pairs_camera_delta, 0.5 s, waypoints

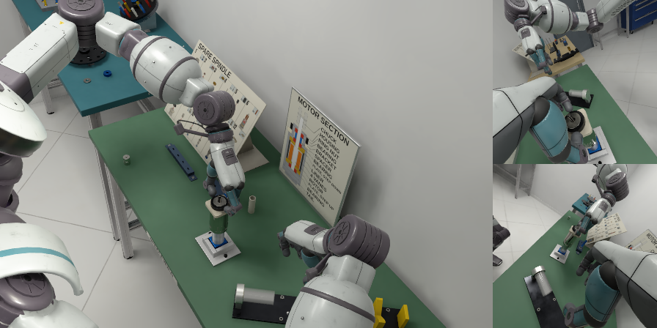R 115 233 1092, -7 71 71, -50 -64 59, 41, tips 22 15 146, 22 100 148, 9 54 93. L -67 104 1246, -18 77 61, -58 -58 56, 31, tips 25 -23 133, 24 -92 135, 9 -56 78. Base. Camera 1143, 7 -71 -70

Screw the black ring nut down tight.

R: position x=+0 y=+0 z=+0 thumb thumb_x=+0 thumb_y=+0 thumb_z=+0 index index_x=+0 index_y=+0 index_z=+0 middle middle_x=+0 middle_y=+0 middle_z=+0 | L: position x=-2 y=+0 z=-1 rotation rx=+2.0 ry=-21.2 rz=-21.6 grip=-1 thumb thumb_x=+0 thumb_y=-1 thumb_z=+0 index index_x=+0 index_y=+0 index_z=+0 middle middle_x=+0 middle_y=+1 middle_z=+12 | base forward=+0 left=+0 turn_left=+0.0
